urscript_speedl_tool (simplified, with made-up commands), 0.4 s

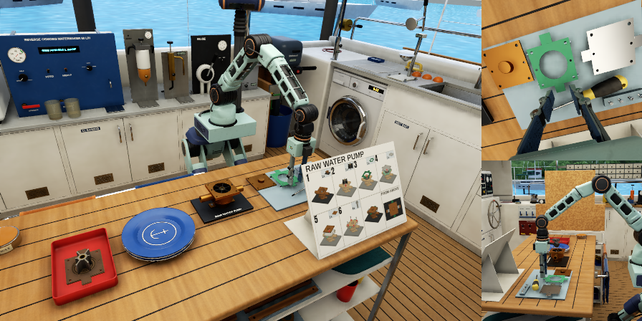R 258 692 1067, 0 100 0, 88 0 47, 40. Base. Camera 745, 2 50 87, 100 -5 0

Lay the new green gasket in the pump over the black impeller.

speedl(in_tool([0.005, -0.003, 0.028, 0.00, 0.00, 0.00]), a=5)
rq_move(182)
set_base([0.000, 0.000, 0.000])
